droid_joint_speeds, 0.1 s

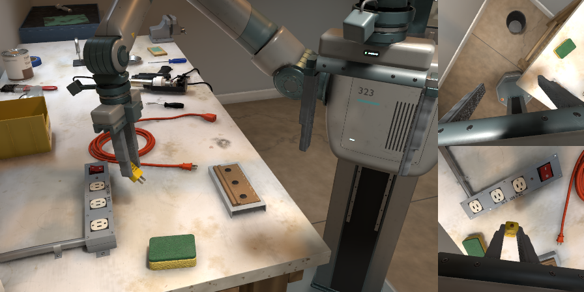R joints -15 132 -2 109 -49 61 -90, 477 -493 1023, -2 8 -100, -98 -20 0, 28. L joints 127 11 -93 86 -54 97 -104, 522 -24 1223, 0 0 -100, 0 -100 0, 128. Torso joints 648. Camera 1028 24 1510, -76 -40 -51, -47 88 1

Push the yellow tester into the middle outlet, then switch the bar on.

[-0.03, -0.06, 0.23, 0.19, -0.83, 0.04, 0.28, 1.00, 0.00, -0.02, 0.00, -0.01, 0.00, 0.00, 0.01, 0.00, 0.000]
